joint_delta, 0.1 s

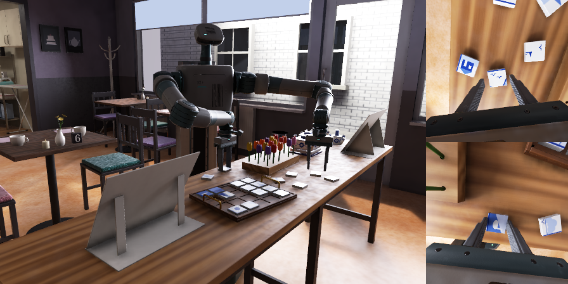R joints 78 4 -111 132 -114 82 102, 294 28 759, 0 0 -100, 48 -88 0, 51. L joints 79 71 -99 112 79 -73 0, 497 445 779, 0 0 -100, -67 -74 0, 68. Torso joints 666. Base. Camera 1804 -591 1276, -91 33 -23, 34 94 1

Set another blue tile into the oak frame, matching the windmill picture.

R540519528509548494433491 B500500500
